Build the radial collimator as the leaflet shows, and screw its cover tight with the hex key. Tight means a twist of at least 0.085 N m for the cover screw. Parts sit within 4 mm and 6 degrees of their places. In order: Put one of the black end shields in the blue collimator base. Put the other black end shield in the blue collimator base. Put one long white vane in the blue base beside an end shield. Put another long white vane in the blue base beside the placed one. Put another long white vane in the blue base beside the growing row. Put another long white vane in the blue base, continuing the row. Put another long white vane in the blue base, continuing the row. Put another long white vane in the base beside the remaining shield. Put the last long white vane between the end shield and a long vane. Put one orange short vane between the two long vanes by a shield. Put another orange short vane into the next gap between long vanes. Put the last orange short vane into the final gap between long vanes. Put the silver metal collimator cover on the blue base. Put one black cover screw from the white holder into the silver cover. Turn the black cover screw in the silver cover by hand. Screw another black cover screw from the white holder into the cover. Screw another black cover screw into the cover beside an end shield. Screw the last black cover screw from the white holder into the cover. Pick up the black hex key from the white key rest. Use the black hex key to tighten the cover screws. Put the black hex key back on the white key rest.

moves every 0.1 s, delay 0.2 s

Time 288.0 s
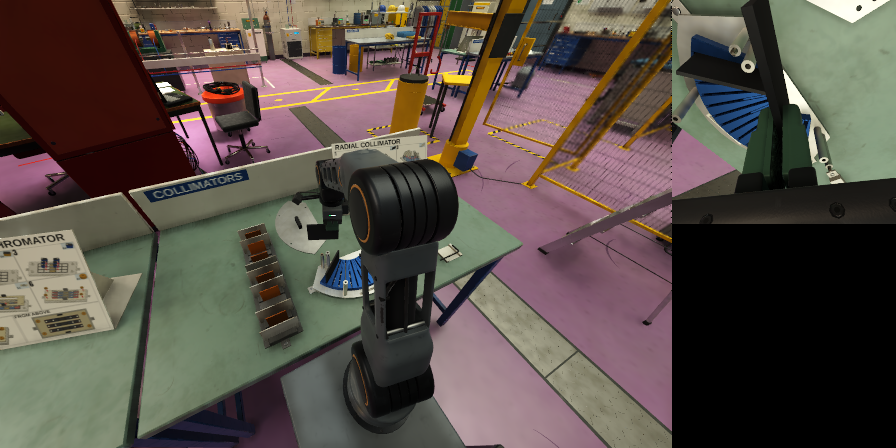C545 R506625377499600500499500600004e524540301

R562497500500511499500
R561498500500512499500
R557501500500512500500
R542513500500508500500
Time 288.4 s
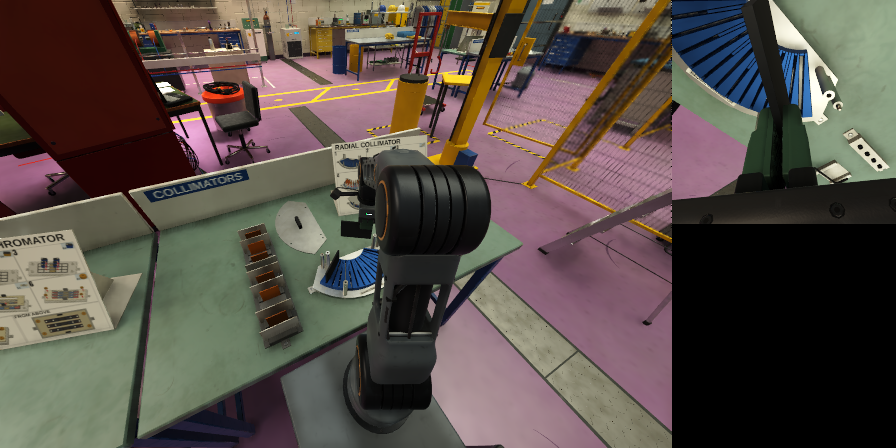C545 R533624377500600500516500599004e530539300

R525526500500504499500
R510535500500502499500
R503537500
R501533500
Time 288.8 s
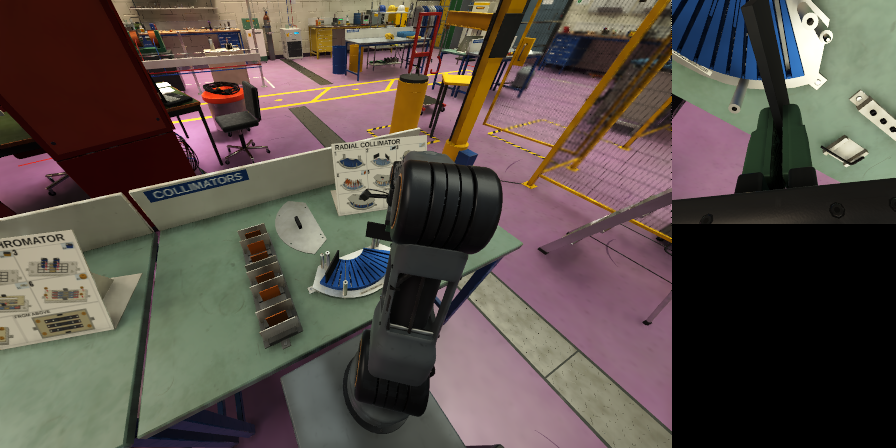C545 R548632377500600500526500596004e533541305

R500527500
R500515500
hold
hold
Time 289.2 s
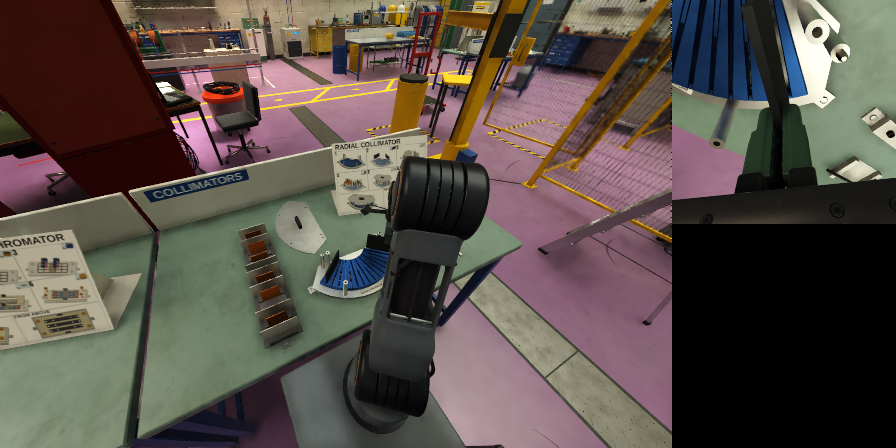C545 R549645377500600500527500596004e535544311

hold
R499500500
R498501501
R498503502
R499504502
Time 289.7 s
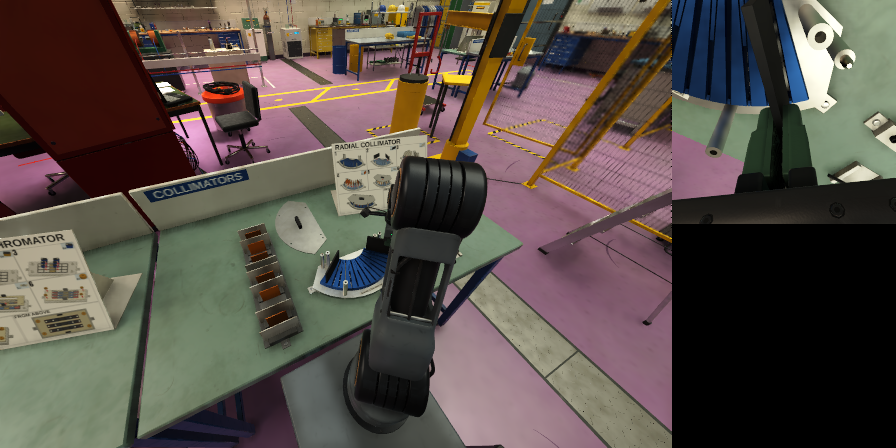C545 R548645377500600500527500596004e535544311

R500505501
R500505500
R500506500
R500506500
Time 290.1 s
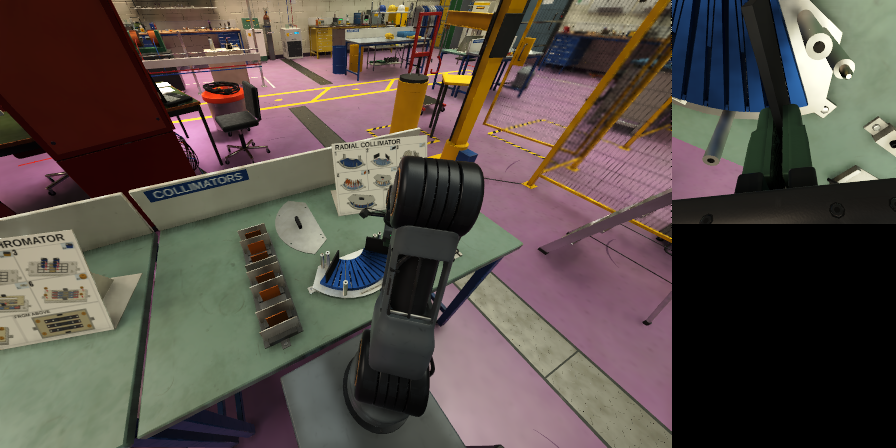C545 R548647377500600500527500596004e535545313

R500505500
R500505500
R500505500
hold
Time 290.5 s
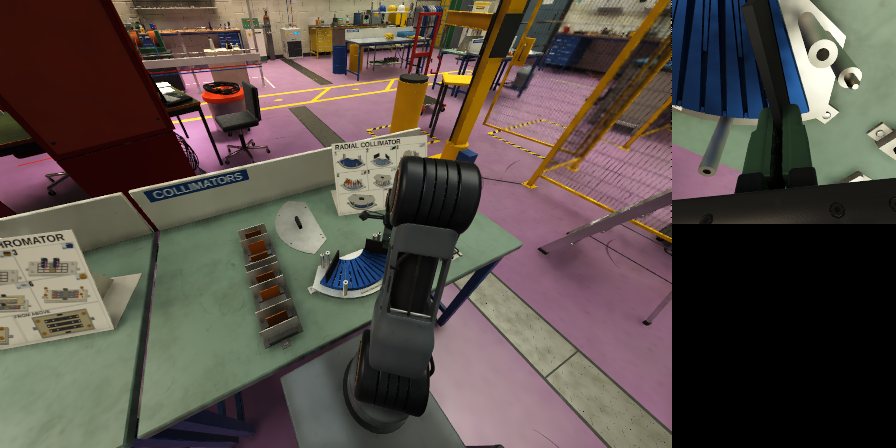C545 R548650377500600500527500596004e535545314

hold
R500501500500500500510
R500501500500500500506
hold
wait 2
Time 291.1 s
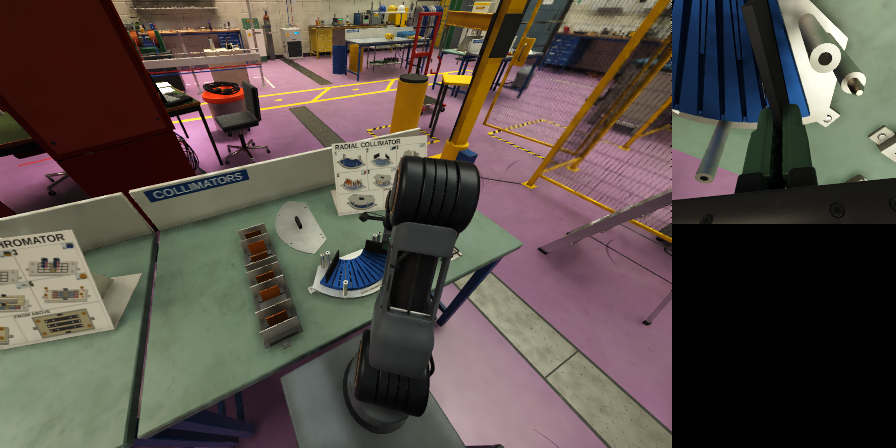C545 R548651377500600500527500596004e535546315

hold
R500497500
R500487500
R498478501500500500506
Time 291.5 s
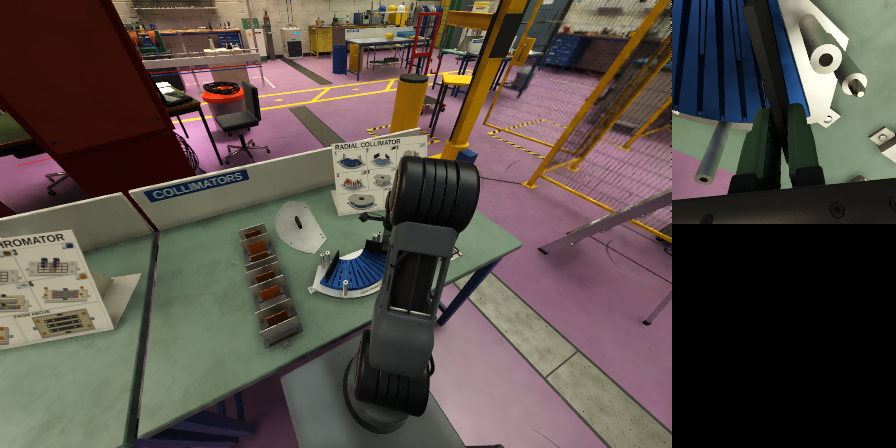C545 R548651377500600500527500596010e535546314

R487477503500498500500
R474481506500495500500
R457489510500492500500
R445496513500490500500
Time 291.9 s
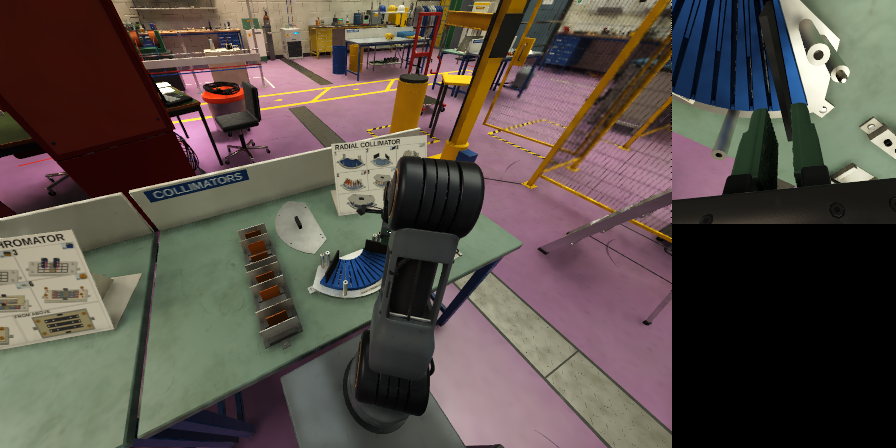C545 R542642379500600500523500597016e532543310

R439500514499489500500
R438500515500489501500
R438500514500489501500
R438500514500489500500
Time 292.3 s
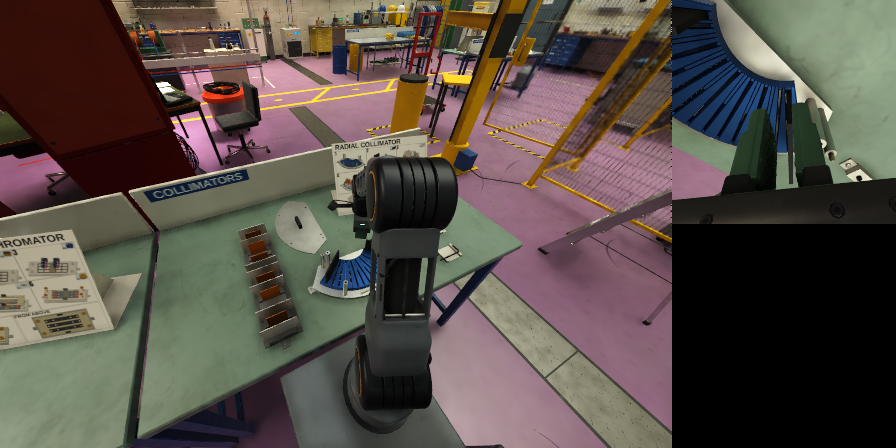C545 R517640384500600500508500600016e524545313

R437501515500489500500
R438501515500489501500
R438500514500489501500
R438500514500489501500
